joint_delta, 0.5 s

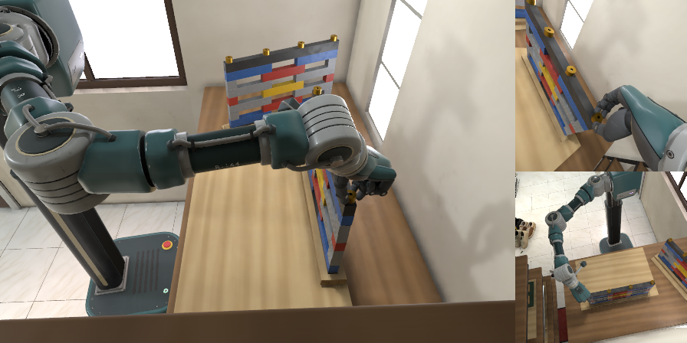R joints 86 64 -81 64 102 -59 -28, 641 -432 297, 0 0 -100, 92 39 0, 14, tips 15 32 124, 24 61 126, 6 60 125, -10 40 63, -21 40 56. Torso joints 769. Base. Camera 417 -797 743, 11 71 -70, 99 -17 -2

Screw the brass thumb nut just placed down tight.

R510519479558419534658486t502520493i498488496m499491496r500501495l500501497 B500500500
